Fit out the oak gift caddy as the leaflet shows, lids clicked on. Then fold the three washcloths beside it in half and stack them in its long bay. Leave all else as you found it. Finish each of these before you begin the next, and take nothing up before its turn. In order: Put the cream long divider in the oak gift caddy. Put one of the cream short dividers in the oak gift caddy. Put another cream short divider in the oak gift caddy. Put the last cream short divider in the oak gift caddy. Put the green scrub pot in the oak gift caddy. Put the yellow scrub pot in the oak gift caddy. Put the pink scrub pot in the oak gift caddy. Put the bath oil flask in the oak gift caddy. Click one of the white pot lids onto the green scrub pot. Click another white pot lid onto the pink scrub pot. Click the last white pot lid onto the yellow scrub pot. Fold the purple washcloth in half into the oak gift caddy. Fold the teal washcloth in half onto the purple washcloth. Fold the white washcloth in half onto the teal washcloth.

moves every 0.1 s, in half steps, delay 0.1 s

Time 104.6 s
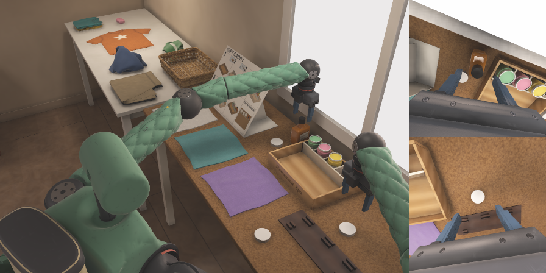C536 R612730469500600500544500410079e604691344 L597731596499600500555500416069e474689562

L496518500
L496532500
L497538501
L498546499e518534487
L496550498499500497500e520532493
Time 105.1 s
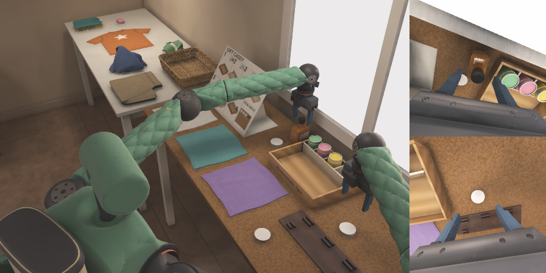C536 R612730469500600500544500410079e604691344 L597737596499600500555500416069e473692563

L496546498
L496540500
L498528499
L496520500
L496510498
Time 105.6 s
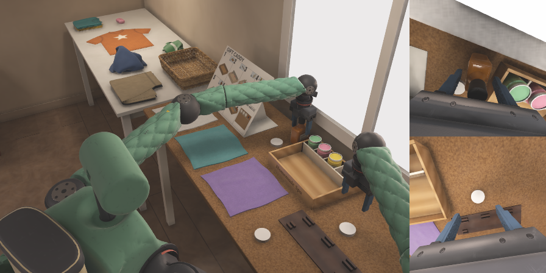C536 R612730469500600500544500410079e604691344 L597749596501600500555500416069e472697566

hold
hold
hold
L496496500500500500460
L496496500500500500460
L496496500500500500460
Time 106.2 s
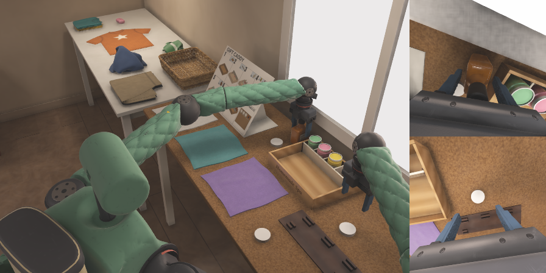C536 R612730469500600500544500410079e604691344 L597751596500600500555500416069e472698566

L496496498500500500460
L496496498500500500490
L496496498500500500490
L496496500500500500490
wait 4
L496482498
L496466498
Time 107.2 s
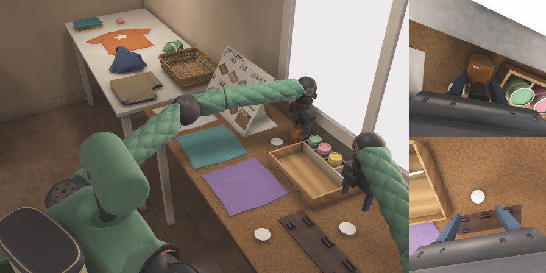C536 R612730469500600500544500410079e604691344 L597751596500600500555499416046e472698566

L495444497
L494430499
L494416499e530474466
L496416495e533472461
L498422487500504500500e533476461
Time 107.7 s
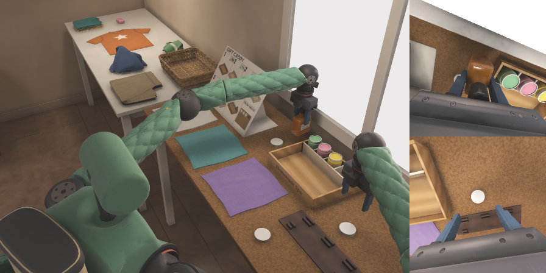C536 R612730469500600500544500410079e604691344 L597735596500600500555500416046e473692564

L499432477500512500500e534484464
L501456464500522500500e525492471
L503478454500532500500
L504490447500536500500
L504494443500538500500
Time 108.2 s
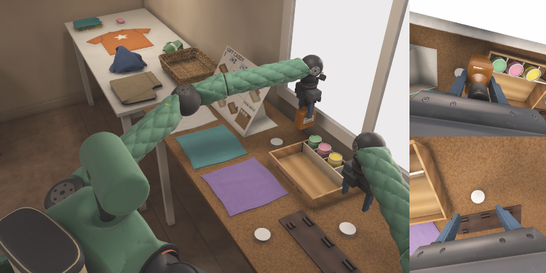C536 R612730469500600500544500410079e604691344 L598724588500600500539500408046e473684561

L505496441500538500500
L508496440500538500500
L508496440500538500500
L507496442500538500500e524506477
L509494443500538500500e528506474
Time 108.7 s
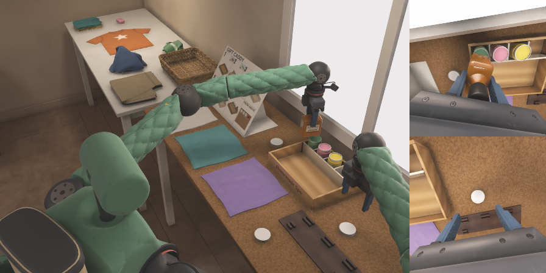C536 R612730469500600500544500410079e604691344 L600724572500600500505500400046e474684561

L510494444500538500500e532508472
L514496446500538500500e535514469
L517496445500538500500e537514466
L518494446500536500500e538516464
L518494446500538500500e542514461
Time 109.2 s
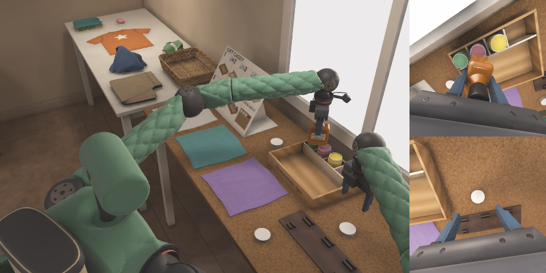C536 R612730469500600500544500410079e604691344 L605724558500600500471500404046e477684557

L521496445500538500500e546514457
L525496446498538499500e549514452
L529496447498538499500e552514447
L531494448500538500500
L532494449501536498500
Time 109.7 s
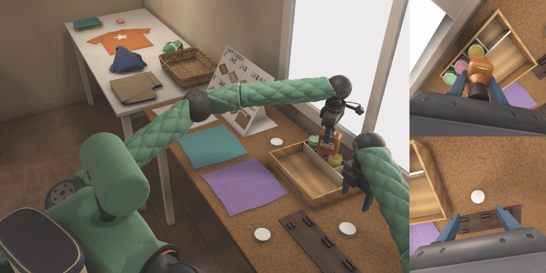C536 R612730469500600500544500410079e604691344 L612724544500600500440500420046e484684550

L534496450501536498500
L534496455501538498500
L533496452500538500500
L533496452500538500500
L531500456500536500500e554516418
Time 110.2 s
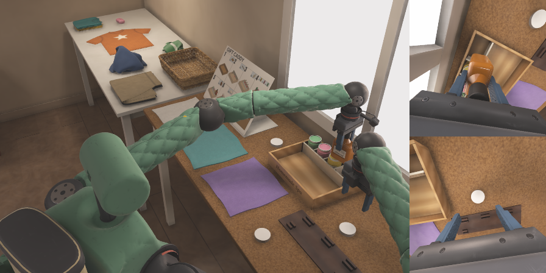C536 R612730469500600500544500410079e604691344 L622724532500600500417500445046e494686538

L524512465501526498500
L515524476501516498500
L506532489500508500500
L499530497
L496524500
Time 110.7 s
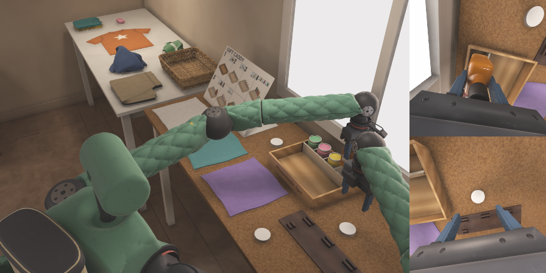C536 R612730469500600500544500410079e604690345 L628730525500600500408500460046e501689529

L496516500
L496504500
L496498500
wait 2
L496498500
L495502502
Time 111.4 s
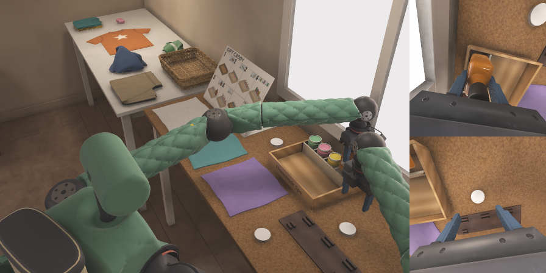C536 R612730469500600500544500410079e604690344 L628734525500600500408500460046e501692530

L494504503
L494506503
L496508500499500497500
L496508500
L496506500
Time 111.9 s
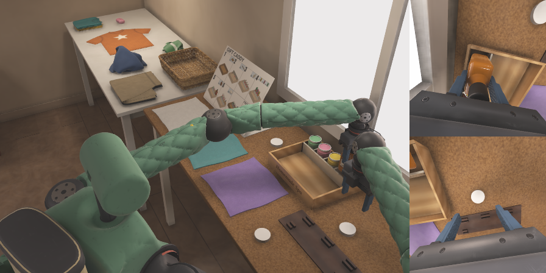C536 R612730469500600500544500410079e604690344 L628736526500600500408500460046e500693532

L496506500
L496508498
L496508498
L496506500e519514474
L496506500e516512475
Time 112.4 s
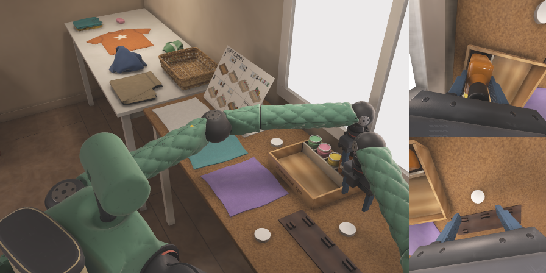C536 R612730469500600500544500410079e604690344 L628740526501600500408500460046e500695533

L496504500
L496506500
L496506500
L496508500
L496506498
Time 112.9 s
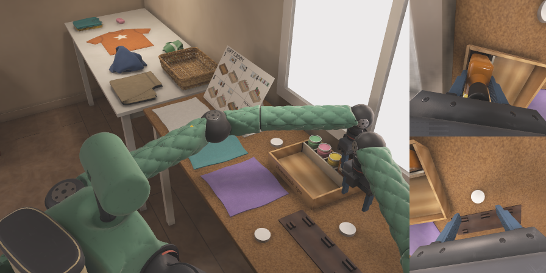C536 R612730469500600500544500410079e604690344 L628743526501600500408501460046e500696533

L496506500
L496506500
L496508500
L496508498
L496508498
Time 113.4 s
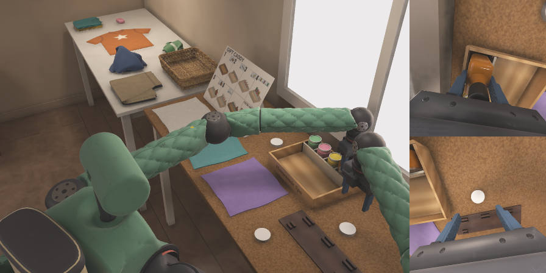C536 R612730469500600500544500410079e604690344 L628746526501600500408501460046e500697534

L496506500
L496506500
L496506500
L496506500
L496504500
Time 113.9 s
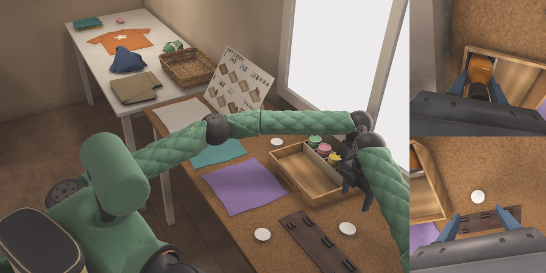C536 R612730469500600500544500410079e604690344 L628749526501600500408500460046e500699534

L494494499
L496494500
hold
hold
hold
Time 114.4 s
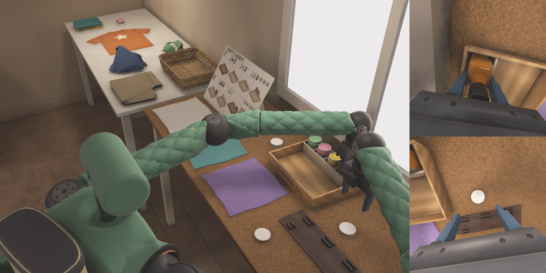C536 R612730469500600500544500410079e604690345 L628749526500600500408500460046e500700534

hold
L496496500500500500518
hold
hold
hold
hold
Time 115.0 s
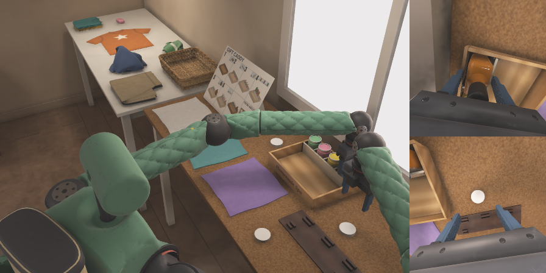C536 R612730469500600500544500410079e604690344 L628749526500600500408500460064e500700534

hold
L496480498
R498498499500498500500 L496462498
R496500498500496500500 L496436500
R496502500500496500500 L494422499
R497506501500494500500 L492410502
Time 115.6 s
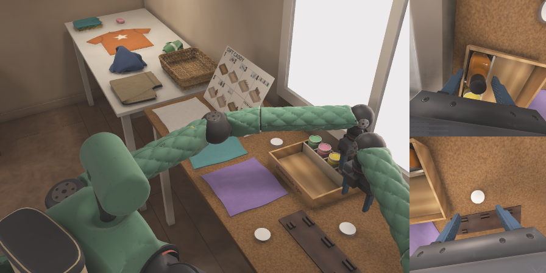C536 R612730469500600500545500411079e604691344 L628740526501600500408500460064e500697533

R497510501500492500500 L485410510500498500500e514464462
R498512499500486500500 L467438534500488500500e493476501
R496508500501480498497 L447474560500476500503e472494542
R496508503501478498500 L434496578500472500500e461506563
R496508503500478500500 L431502579500470500503e459508562
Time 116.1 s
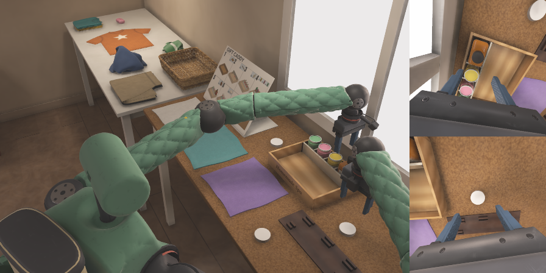C536 R612733469500600500556500417077e605692344 L620726535500600500413500450067e495688538

R498510499500478500500 L434504573500472500500e457512556
R497510496500478500500 L434504573500472500500e457512554
R497510496500478500500 L435502572499472502500
R498512499500478500500 L433502575499472502503
R497512501500478500500 L434504573500472500500
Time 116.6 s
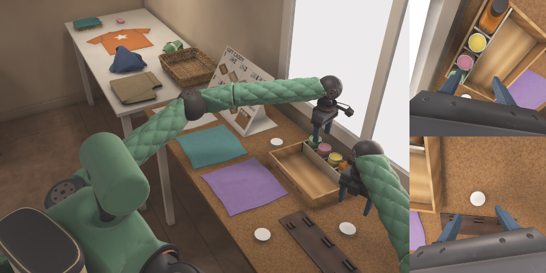C536 R612737469500600500571500430076e605693343 L604728554500600500429500430071e479687557

R497510501500478500500 L435506576500472500500e455512541
R496510498500476500500 L434506573500472500500e456508538
R497512496500476500500 L435506572500472500503e457512536
R499514497500476500500 L434510573500470500500e457518536
R497516501501476498500 L437518573497474501500e462520532
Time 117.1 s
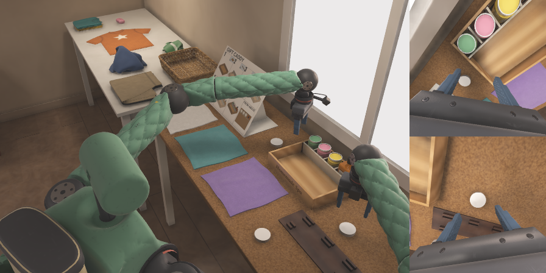C536 R612741469499600500584501446076e605695343 L588730574500600501449501414074e462688571

R497522501501474498500 L440528572497478501500
R497524501500472500500 L443536567500482500500
R498528499500472500500 L449550559500486500500
R498532499500476500500 L457562549500488500500e478540520
R496530498500486500500e505506512 L472568530500492500500e491540511
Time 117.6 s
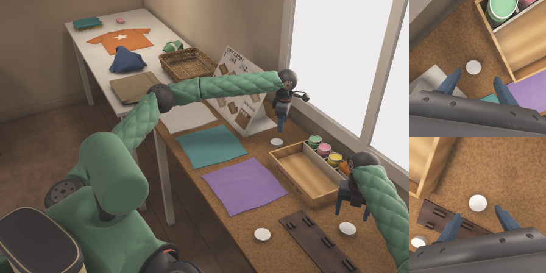C536 R612748469500600500595500468076e605698343 L574741591500600500465500406074e448693581

R496528500 L486562513e504538505
R496522498 L495552502
R498516499 L496538498
R497506501 L496518498
hold
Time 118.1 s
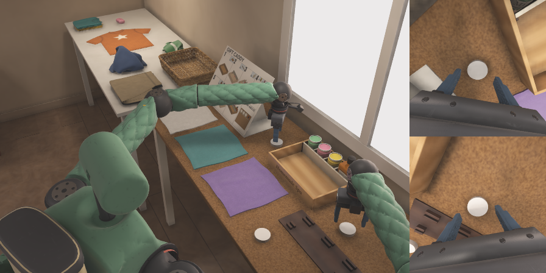C536 R612755469499600500596501472076e605700342 L572755594500600500467500406074e444700584

hold
hold
R498502499 L497504501
R498510499 L497512501
R498520499 L497522501
R497524501498498499500 L498524499
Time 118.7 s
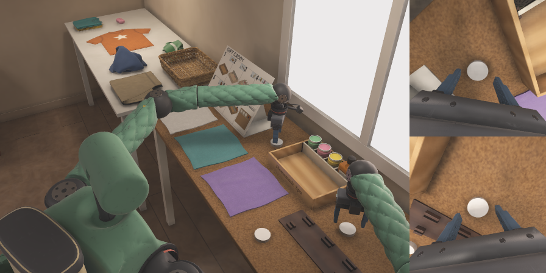C536 R612756469500600500596500472076e606700342 L572756594500600500467500406074e444702585

R496526500 L496526498
R496524500 L496522500
R498518499 L496518500
R498510499 L496512500
R498504499
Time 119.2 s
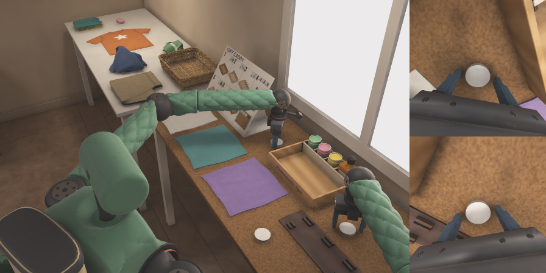C536 R612763469500600500596500473076e606702343 L571763594500600500467500406074e444706585

L497500501
hold
hold
R496496500501500498460 L496496498500498500460
R496496500501500498460 L496496498500498500460e518504492
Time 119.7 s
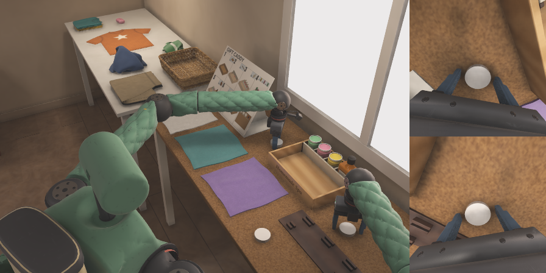C536 R612764469500600500596500473076e606702343 L571764594500600500467500406074e444706585

R497496501500500500460 L498496499500500500460e516502491
R498496499500500500460 L497496501500500500460
R498496499500500500490 L497498501500500500490
R498498499500500500490 L497498501500500500490
R497496501500500500490 L498498499500500500490
hold
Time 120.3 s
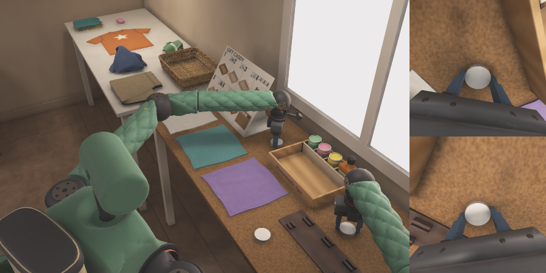C536 R612764469500600500596500473054e606703343 L571764594500600500468500405054e444705585

hold
L496496500
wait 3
L498482499
L498464499
L496442498
L496428498
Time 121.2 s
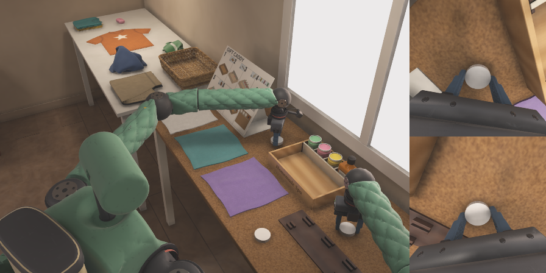C536 R612764469500600500596500473054e606703343 L571760594500600500468500405054e444704585

L498416499e522466485
L505412496e525462480
L522420485e546468471
L542438473
R498498499 L559462464
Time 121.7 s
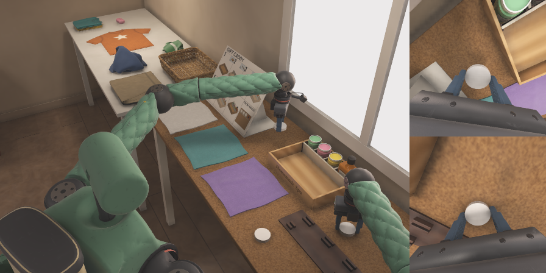C536 R612764469500600500596500473054e606703343 L575740592500600500468500405054e447694582

L572480457
L575492455501502498500e597506439
L572494455e592506437
L573492454e594506429
L570496456
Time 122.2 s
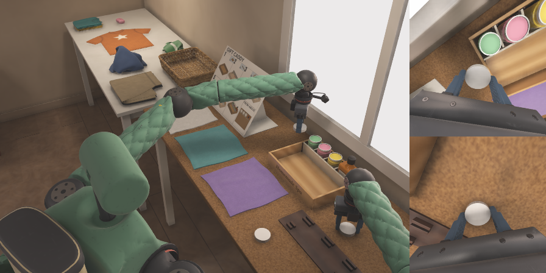C536 R612764469500600500596500473054e606703343 L594737582500600500467500406054e465692570

L562496461
L549500470
L527506480
L509512491
hold
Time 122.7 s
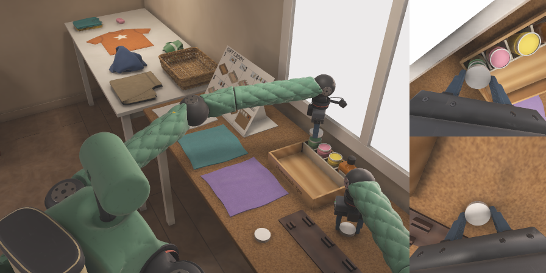C536 R612764469500600500596500473054e606703343 L607738574500600500467500406054e480693557

L496500500
hold
hold
hold
hold
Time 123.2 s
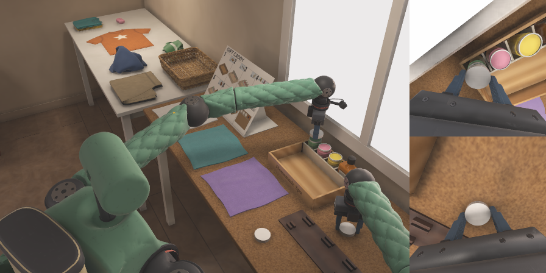C536 R612764469500600500596500473054e606703343 L607739574500600500467500406054e481694557

L496500500
L496506500
L496508500
L496508500
L496508500
L496510500
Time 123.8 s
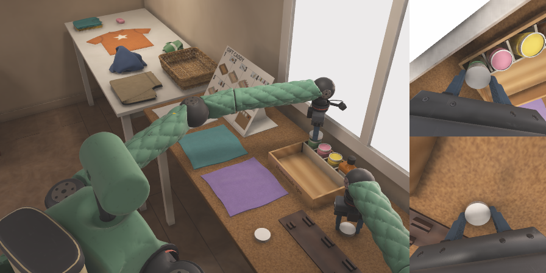C536 R612764469500600500596500473054e606703343 L607741574500600500467500406054e480695558

L496510500
L496510500
L496508500
L496508500
L496508498
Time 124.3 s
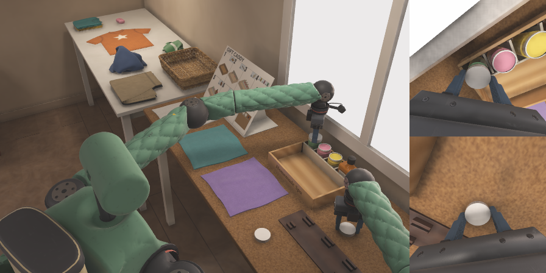C536 R612764469500600500596500473054e606703343 L607744574500600500467500406054e480697558

L496508498
L496506498
L496496500
L496496498
hold
hold
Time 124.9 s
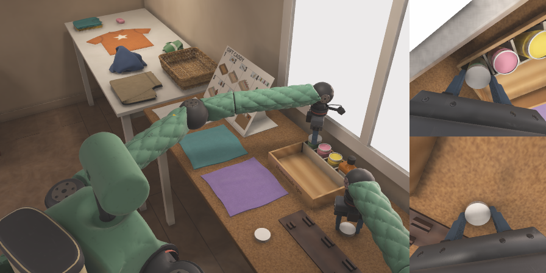C536 R612764469500600500596500473054e606703343 L607746574500600500467500406054e480698559

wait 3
L497498501
L497500501
L496502498
L496506498
hold
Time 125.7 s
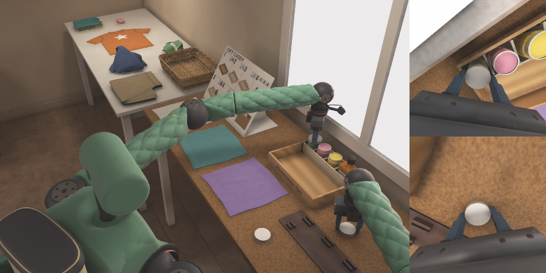C536 R612764469500600500596500473054e606703343 L607746574500600500467500406054e480698559

L496510500
L496512500
L496514500
L496516500
L498518499
L498520499
L496522498
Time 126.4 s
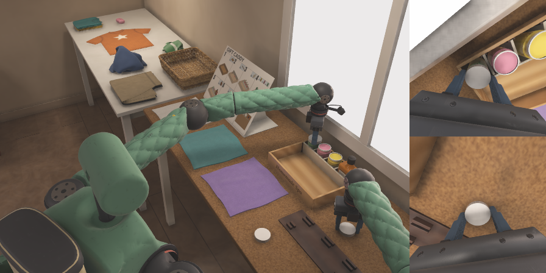C536 R612764469500600500596500473054e606703343 L607746574500600500467500406054e480699559

hold
hold
L498516499
L496508498
L496502498
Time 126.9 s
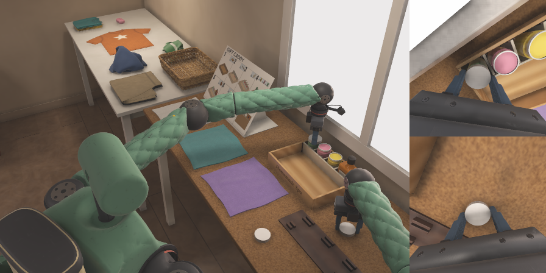C536 R612764469500600500596500473054e606703343 L607746574500600500467500406054e481699558

L496498500
L496494498
L496492498
L496490500
hold
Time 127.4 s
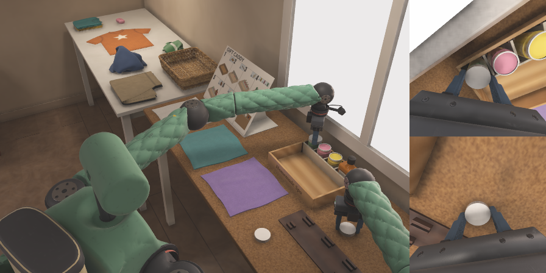C536 R612764469500600500596500473054e606703343 L607746574500600500467500406054e480699558

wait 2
L496496498
hold
L496498498
L496500500
L496500500
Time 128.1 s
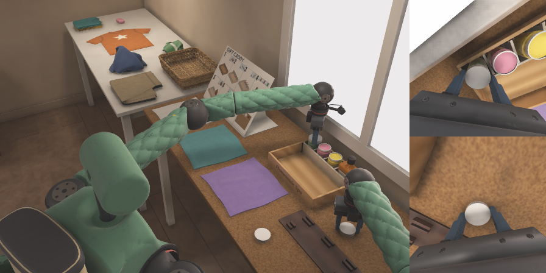C536 R612764469500600500596500473054e606703343 L607746574500600500467500406054e480699559

hold
hold
L496496498500500500510
hold
hold
hold
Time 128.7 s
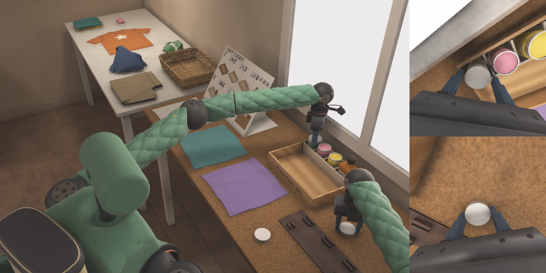C536 R612764469500600500596500473054e606703343 L607746574500600500467500406064e480699559

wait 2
R498480499 L496486500
R498460499 L496472498
R496436500 L496454498
R495420504 L491446500e519480474
R494418515 L470444500500506500500
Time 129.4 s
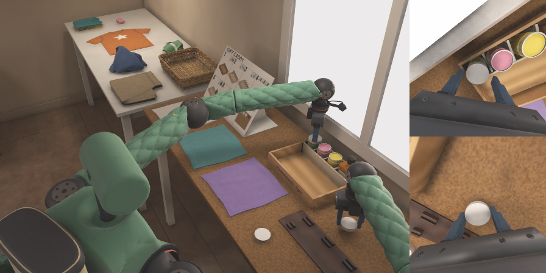C536 R612755469500600500596500473054e606701343 L607740574500600500467500406064e480697558

R491426529e508470543 L448450499500514500500
R488442543e510468556 L423464499500522500500
R487460548 L405482498500528500500
R488470551 L397488496500532500500
R489470553 L396486493497532501500
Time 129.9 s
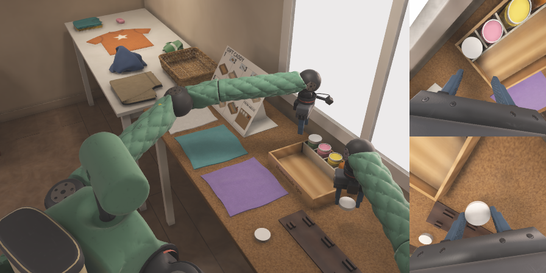C536 R610741479500600500596500473054e607694351 L590731574500600501451501413064e466690569

R489472553 L399486492497530501500e426506548
R486474554 L395486495499532502500e420502545
R485476556 L395488492499532502500e421504541
R485478560 L400490491499530502497
R485482574 L416492490499526502500
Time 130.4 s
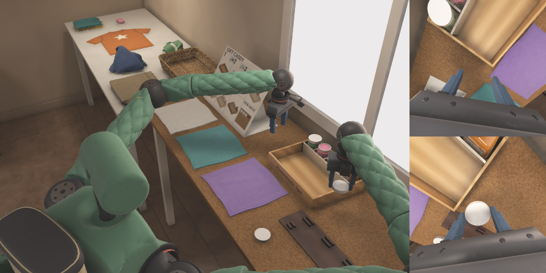C536 R608735493500600500596500473054e609688365 L564728572500600501429501429064e441689584

R483484589e502478599 L432494490499522502494
R483490598e499478609 L441498491499520502500
R480494599e496486610 L444498490498518499496
R478496598e494494611 L445496488498516499500
R481496597e490496609 L446496486500516500497
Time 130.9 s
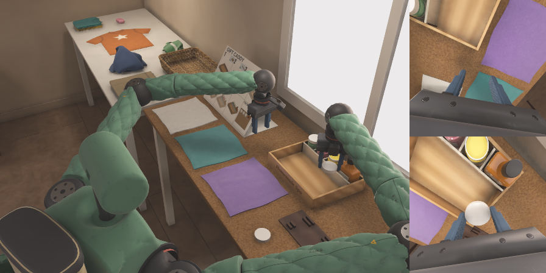C536 R604733516500600499596500473054e609683388 L548728570501600500417501444054e425690590

R487496598e487498611 L450496484499518502500
R495498596e483502609 L455496487499518502500
R509500596e480504608 L462498490500512500500
R522500592 L468498492500506500500
R538500589 L477498492
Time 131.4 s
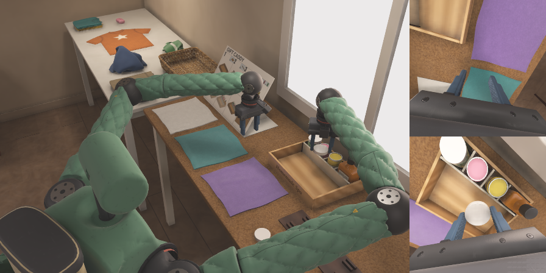C536 R603733542500600499596500473054e605681413 L537728567500600500410501455051e415691593

R547504581 L483496493
R541512562e477520583 L489496496
R530516541 L493498496
R514518519 L496498495
R505518503501502498500
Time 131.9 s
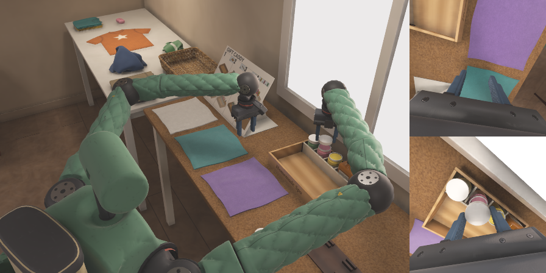C536 R613736559500600500596500473054e600683431 L534728566500600500410500456051e412692594

R499510497
hold
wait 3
R499496497
L499498497
hold
